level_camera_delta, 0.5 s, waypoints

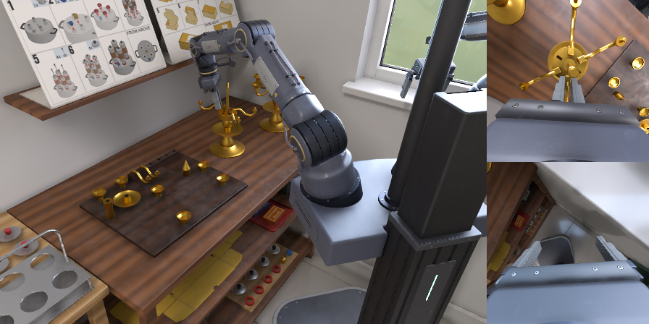R 592 495 1199, -2 97 26, 100 0 8, 110. L -75 614 1333, 24 97 -2, -10 0 -99, 11. Base. Camera 799, 2 54 84, 100 -3 0

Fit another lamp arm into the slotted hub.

R500500500 L500510500500500500489 B500500500
